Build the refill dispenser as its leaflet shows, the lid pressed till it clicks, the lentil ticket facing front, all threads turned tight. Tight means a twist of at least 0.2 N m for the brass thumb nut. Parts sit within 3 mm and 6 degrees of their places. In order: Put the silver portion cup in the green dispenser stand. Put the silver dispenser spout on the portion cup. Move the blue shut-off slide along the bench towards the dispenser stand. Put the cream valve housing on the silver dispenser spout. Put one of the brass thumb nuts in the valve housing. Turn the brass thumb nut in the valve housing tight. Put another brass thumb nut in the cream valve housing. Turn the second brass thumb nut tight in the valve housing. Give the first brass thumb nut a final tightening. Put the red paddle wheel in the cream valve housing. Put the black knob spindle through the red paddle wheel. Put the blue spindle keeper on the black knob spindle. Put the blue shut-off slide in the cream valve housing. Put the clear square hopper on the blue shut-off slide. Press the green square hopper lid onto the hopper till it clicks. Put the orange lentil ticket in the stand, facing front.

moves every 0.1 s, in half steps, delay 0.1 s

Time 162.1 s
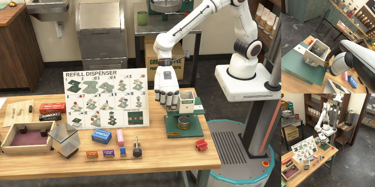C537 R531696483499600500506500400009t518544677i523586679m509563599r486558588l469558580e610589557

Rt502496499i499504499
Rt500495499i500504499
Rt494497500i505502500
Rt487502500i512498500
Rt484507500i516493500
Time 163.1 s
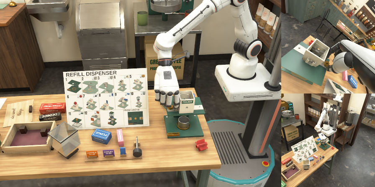C537 R531696483499600500506500400000t504551677i538578678m509563599r486558588l469558580e610589557

Ri496495498
Rt509504499
Rt511504499i495496498
Rt512504498i494496497
Rt513505498i493495497
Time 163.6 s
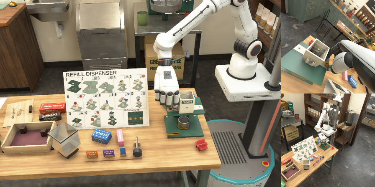C537 R531696483499600500506500400002t507549677i534581679m509563599r486558588l469558580e610589557

Rt513506498i493494497
Rt513507498i494493497
Rt511508498i495492497
Rt506499500i496501500
Rt504496500i498503500
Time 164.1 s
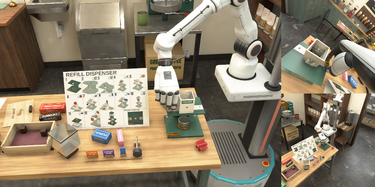C537 R532696483499600500506500400009t518544677i523586678m509563599r486558588l469558580e610589557

Rt503495500i500505500
Rt497497500i503503500
Rt490500500i509500500
Rt484505500i514495500
Rt485509500i514492500
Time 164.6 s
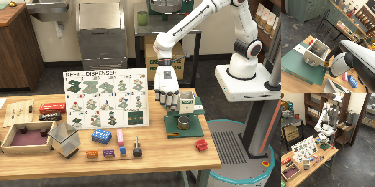C537 R531696483499600500506500400015t514540677i529589678m509563599r486558588l469558580e610589557

Rt492509500i508492500
Rt501509500i500492499
Rt507510499i495491498
Rt508509499i495491498
Rt508505499i496495498
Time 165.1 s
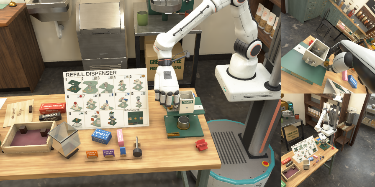C537 R531696483499600500506500400000t505552677i537578678m509563599r486558588l469558580e610589558

Rt509504500
Rt510504499i495496497
Rt511504499i494497498
Rt513504499i493496498
Rt514504499i493496498
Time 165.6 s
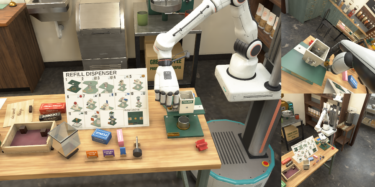C537 R532696483499600500506500400002t507549676i532581678m509563599r486558588l469558580e610589557

Rt515506499i494495498
Rt515507498i495494497
Rt514508498i497493498
Rt510505498i498495498
Rt508499500i499501500
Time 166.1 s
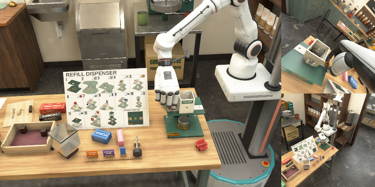C537 R532696483499600500507500400008t514544676i524585678m509563599r486558588l469558580e610589557

Rt507495500i499505500
hold
R501498502500502500500
hold
hold
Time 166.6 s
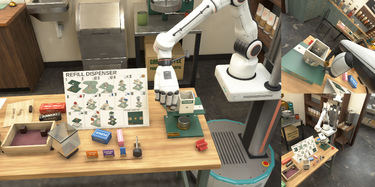C537 R531696483499600500506500400016t522539676i523590678m509563599r486558588l469558580e610589557

hold
Rt500501500m500500503r500499502l500499502
Ri499502500m499498506r500500503
Rr500500503l500500502
Rm499500503r500500503l501500502
R502498504
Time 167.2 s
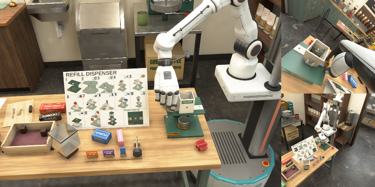C537 R531696483499600500506500400015t522540676i522592678m509561604r486558591l469557582e610589557

Rm500501501r500499502l501499501
Rl500499501
Rl500499501
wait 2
Rt500504501i500494500
hold
Rt499504500i500493499
Rt500502499i500497499
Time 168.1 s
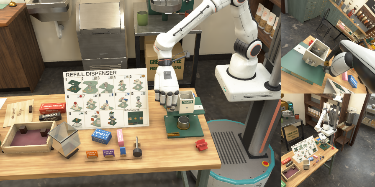C537 R531696483499600500506500400011t522543677i522589679m509562605r486557594l470556585e610589557

Rt500505498i501494498m500500498r500501498l501500499
Rt500509497i501490497m500499495r500500496l501500496
R501498502r500500496
Rm500500495r500500496l501501496
Rm500500495r500500496l501501496
Rm500500496r500501496
Rm500500496r500501496l500501497
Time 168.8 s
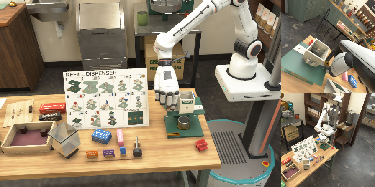C537 R531696483499600500506500400009t522544676i522587678m509562598r486557587l470557578e610589557

Rm500500496r499501496l500501497
Rm500500496r499501496l500501497
Rm500500496l500501497
Rm500501496r500502498l500501498
hold
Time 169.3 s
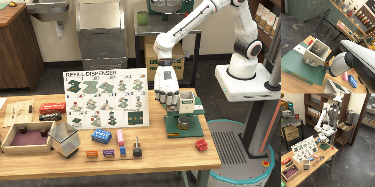C537 R531696483499600500506500400010t522544676i522587678m509562591r486558581l469559573e610589557

Rt500508499m500501498r500502498
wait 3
Ri501492498m500500501r500500501
Rt500500499i500500499m500500502r500499502l500499502
Rt500495500i500505500m500499504r500499503l500499503
Rt496496500i504504500r500499503l501499503
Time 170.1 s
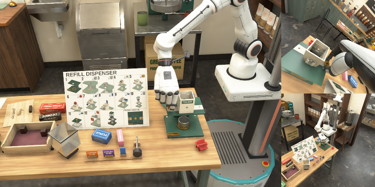C537 R531696483499600500506500400012t522543677i522588678m509564590r486559581l469558574e610589557

Rt489499500i511500500m500500503r500500503l501500502
R504498503t483505500i515495500m500500503l501500502
Rt485509500i514492500r500500502
Rt493509500i507492500m500500502l500500502
Rt501509500i499491499m500500502r500499502
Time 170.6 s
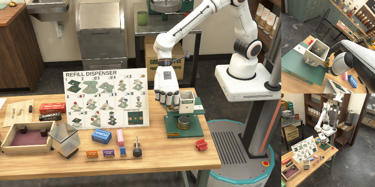C537 R531696483499600500506500400008t504545677i539586678m509563595r486559585l470558577e610589557

Rt507510499i495490498
Rt508509499i495491498
Rt508506500i496495499m500500501l501500501
Rt509505499i496496498r500500501
Rt510505499i495497498
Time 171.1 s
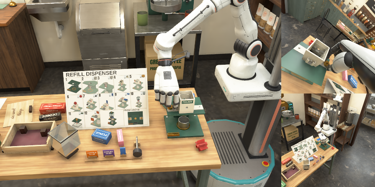C537 R531696483499600500506500400000t505550677i536579678m509563598r486558587l470558579e610589557

Rt512505498i494497497
Rt513505499i493497498
Rt514506498i493496498
R501498502500500500500t513507498i493495498m500500501
Rt513508498i494494498
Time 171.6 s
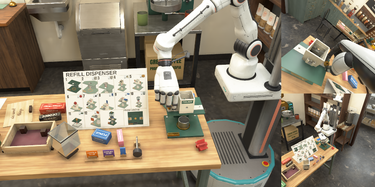C537 R531696483499600500506500400007t512546676i527584678m509563598r486558588l470558579e609589557

R502496504
Rt509497500i498504500
Rt508495500i499506500
Rt503496500i501505500
Rt493499500i507502500
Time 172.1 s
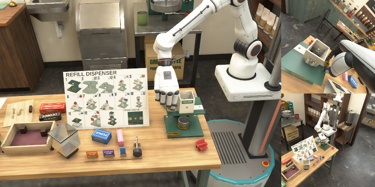C537 R531696483499600500506500400015t521540677i523590678m509563599r486558588l470558579e609589557

Rt486503500i514497500
Rt484508500i515493500l500499501
Rt489509500i510491500
Rt498509500i502492499
Rt505510499i496491498
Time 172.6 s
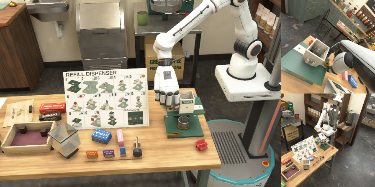C537 R531696483499600500506500400002t503549677i540581678m509563599r486558588l469557580e610589557

Rt508510499i494491497
Rt508506500i496494499
Rt509505500i497495499
Rt510505499i496496498
Rt511505499i494497498
Rt513505498i493497497
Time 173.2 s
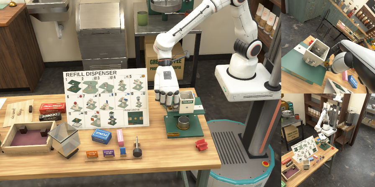C537 R532696483499600500506500400001t507549677i535580678m509563599r486558588l469557580e610589557

Rt513505498i493496497
Rt513506498i493495498
Rt513507498i494494498
Rt512508498
Rt508507498i498494498
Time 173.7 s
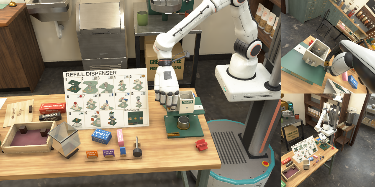C537 R532696483499600500507500400008t514545676i524585678m509563599r486558588l469557580e609589557

Rt508501499i499500499
Rt507496500i498506500
Rt506496501
hold
Ri500502500
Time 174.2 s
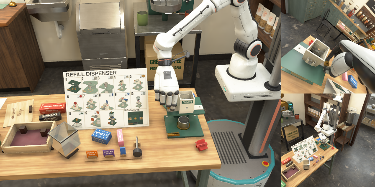C537 R531696483499600500506500400016t521540677i522591678m509563599r486558588l469557580e609589557

hold
Ri500501500
Rm500500502r500500501l500500501
Ri499501500m499500503r500499504l500500502
Rm499500503r500498504l500500502
R502498504500498500500m500500503r499500503l500500502
R502498504500490500500m500500503r499500502l501499502
R501498502500482500500
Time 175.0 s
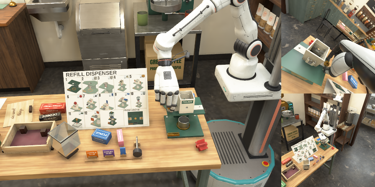C537 R531696483499600500507500400017t521539677i521593678m509562603r486557593l469557583e609589557

R501498502500474500500m500500502r500500501
R501498502500470500500l500499501
R501500502499474498500
R501498502499480498500
R502498504500488500500
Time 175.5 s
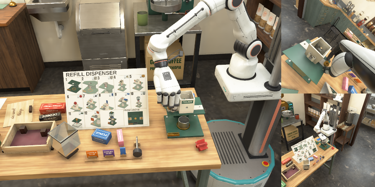C537 R531696483499600500532500405017t521539677i521593678m509562605r486557594l469555585e603594555

R504498503500494500500
hold
hold
R501498502500500500500
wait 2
Rt500502499
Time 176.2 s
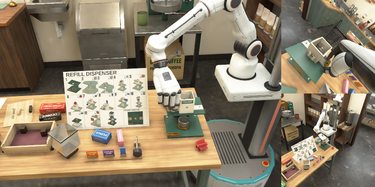C537 R531696483499600500535500406016t521540677i521593678m509562605r486557594l469555585e602594554

Rt500507499i500496500
Rt500506500
Ri501495500
Rt500498500i501495500
Ri500495500
Rt500508498i500495498r500500499l501500499
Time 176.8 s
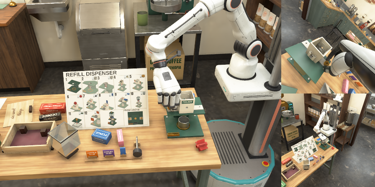C537 R531696483499600500535500406011t521542677i522587678m509562605r486557594l469555585e602594554

Rt501521495i502484495m500500496r500501496l501501497
Rt503531490i505475490r500500496l501501496
Rt503531489i505472489m500500495r500500496l501501496
Rt504531489i505471488m500500496r500500496l501501496
Rm500500496r500501496
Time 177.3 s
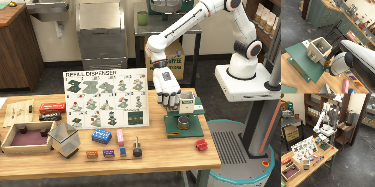C537 R531696483499600500535500406007t521546676i523586678m509563599r486557588l470557579e602594554

Rm500500496r500501496l500501497
Rm500500496r500501496l500501497
R504498503500506500500m500500496r500501496l500501497
R504498503500514500500m500500496r500501496l500501497
R504498503500520500500m500500496l500501497
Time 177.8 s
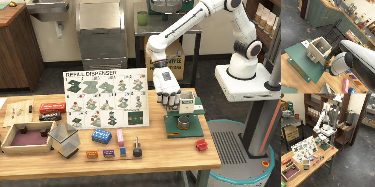C537 R531696483500600500530500405007t520546676i524585678m509563593r486558582l469559574e603593555

R503498501500524500500t505531489m500501497r499502498
R503498501500524500500
R503498501498522501500
R503498501499524503500t509531489i503472489m500500499r500502499
R503498501501524502500
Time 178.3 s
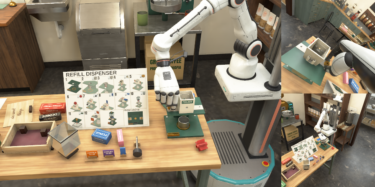C537 R532696483500600500509500400008t517546676i524585678m509564590r486560580l469559572e608590557

R501498502500524500500
R501498502498524501500t512532489i503473489
R501498502499520503500
R501498502501514502500t514532489
R498498501501512502500
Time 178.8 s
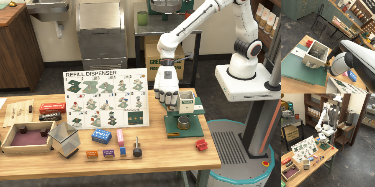C537 R532696483500600500492500400008t516546676i523585677m510564589r486561579l469559572e613588559

R498498501500510500500
R499498503500510500500
R499498503499510503500t516533489i504474490
R499498503499510503500
R499498503500510500500
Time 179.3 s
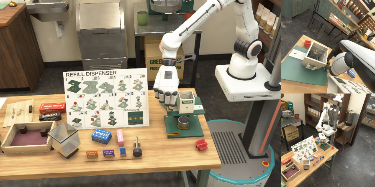C537 R532696483499600500484500401008t516546676i523585678m510564589r486561579l469559572e615587559

R499498503500510500500
R499498503500510500500
R499498503501510502500t517533488
R499498503499510503500
R499498503498510501500
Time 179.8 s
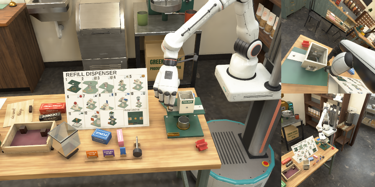C537 R532696483499600500477500403008t518545676i524585678m510564589r486561579l469559572e617586560

R501498502500498500500
Rt505529489i504473490
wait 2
Rt503529489i503474489
Rt502521493i502481493
Rt500506498i500494498
Rt500499500i500501500
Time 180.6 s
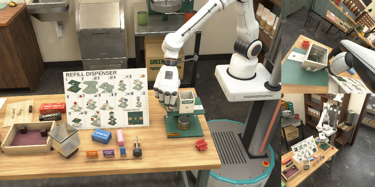C537 R532696483500600500478500402006t527547676i524585678m510564589r486561579l469559572e616586560

Ri500501500
Rt500499500i500501500
Rt501499500i500502500
Rt499494500i499506500m500500503r500499502l500499502
Rt496490500i498511500m500499508r500498506l500498505
Rt495492500i498509500m500499508r500495507l501496506
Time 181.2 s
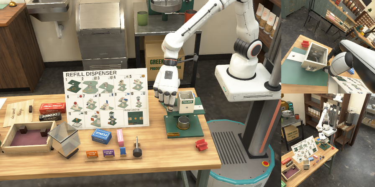C537 R532696483500600500478500402018t526539677i523593678m510563593r486560582l469558575e616586560

Ri499504500m499500509r500498508l501498507
Rt498500500m499499507r500500505
Rm500498505r500501505l501500505
Rt499500500i499499500m500500503l501500503
Rm500501503r500500503
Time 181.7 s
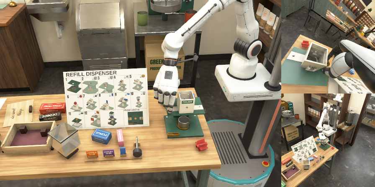C537 R532696483500600500478500402022t522536677i522598678m509561603r486558592l470555584e616586560

Rr500499502l500500501
R502492504t499498500i500501500
R502470504
R501446502
R501432502
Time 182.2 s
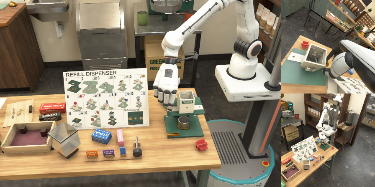C537 R532692483500600500478500402025t521534677i522599678m509562605r486557594l470555585e617586560

R500428504
R498430505
R494432507500502500500
R493434512
R490424516500504500500
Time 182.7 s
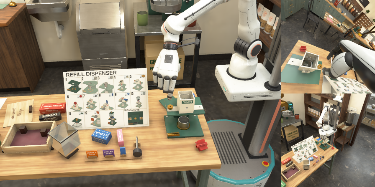C537 R530672484499600500477500403025t521534677i522599678m509562606r486557594l470555585e623583563

R482414522502506499500
R473408528501508497500
R460398541499512498500
R448400555500516500500
R437412567500520500500
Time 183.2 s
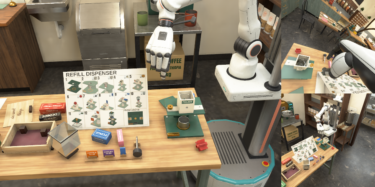C537 R521647493499600500467500405025t521534677i522599678m509562606r486557594l470555585e623583566

R427432576502522499500
R418456585502526499500
R412478590500528500500
R412506594501530502500
R413528592501530502500
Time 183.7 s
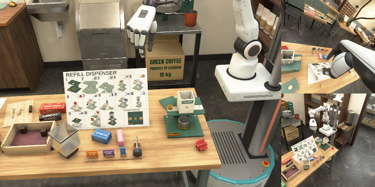C537 R499637516500600500445500416025t521534677i522599678m509562606r486557594l470555585e613586568

R425546579501526502500
R435556568503522501500
R450556554501518502500
R461550540502514504500
R472544531502510504500
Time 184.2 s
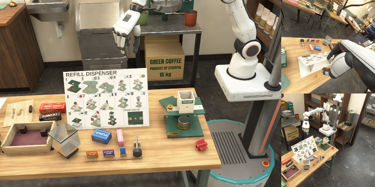C537 R482650532501600500430500428025t521534677i522599678m509562606r486557594l470555585e604590571

R480540523502508504500
R482542524501508502500
R483540521501508502500
R483542519501506502500
R486540518501506502500
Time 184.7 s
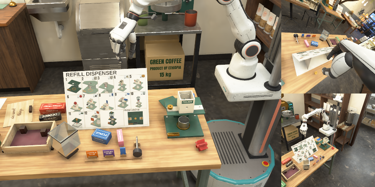C537 R476662538500600500425500433025t521534677i522599678m509562606r486557594l470555585e601592572

R488542517501506502500
R488542517501506502500
R489544514
R489542514500504500500
R491544513500506500500
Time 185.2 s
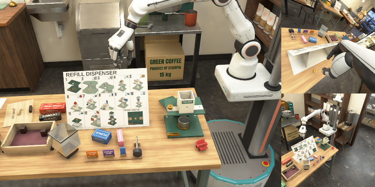C537 R473673541500600500423500436025t521534677i522599678m509562606r486557594l470555585e598594573

R493546512
R494548511501504502500
R493548510
R493552510499502503500
R495560509498504501500
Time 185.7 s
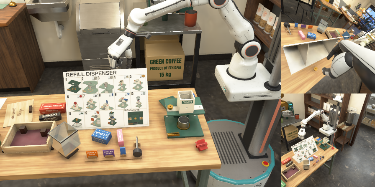C537 R470687544500600500420500439025t521534677i522599678m509562606r486557594l470555585e593597573

R495578509500504500500
R496590506501504502500
R498594505
R502582504
R504560503
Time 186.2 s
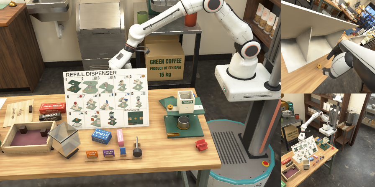C537 R468711546500600500419500442025t521534677i522599678m509562606r486557594l470555585e586603573

R503538501
R501518502
R502508499
hold
hold
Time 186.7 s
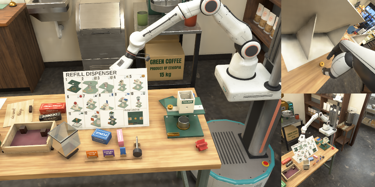C537 R468717546500600500419500442025t521534677i522599678m509562606r486557594l470555585e585605573

hold
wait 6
R502512495
R500528491
R500534491
R501530493
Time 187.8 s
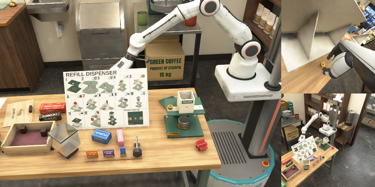C537 R468721544500600500419500442025t521534677i522599678m509562606r486557594l470555585e583607573

R503526496
R503526501
R501520502
R501514502
hold
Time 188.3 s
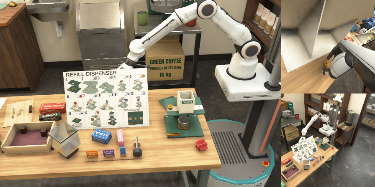C537 R468728544500600500419500442025t521534677i522599678m509562606r486557594l470555585e580609572

hold
Rt500503500i499498500
Rt500506500i499495500
Ri500495500
Rt500505500i500494500
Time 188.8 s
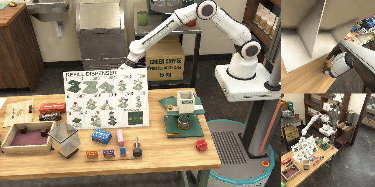C537 R468728544500600500419500442019t521539677i521596678m509562605r486557594l470555585e580610572

Rt500504500i500494500
Rt500504500i500494500
Rt500504500i501494500
Rt500504500i501493500
Rt500504500i501493500
